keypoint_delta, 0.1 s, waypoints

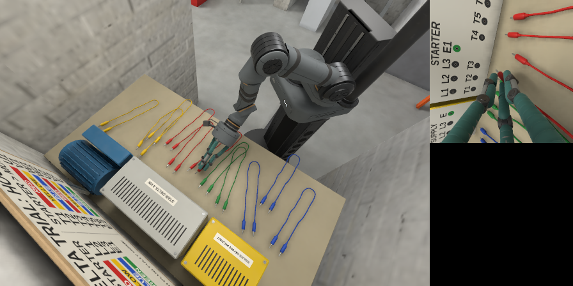R -31 772 275, -55 57 -61, -45 41 80, 16. Base. Camera 831, 2 90 45, 100 -3 0

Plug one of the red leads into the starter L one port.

R500496501493504512507492487
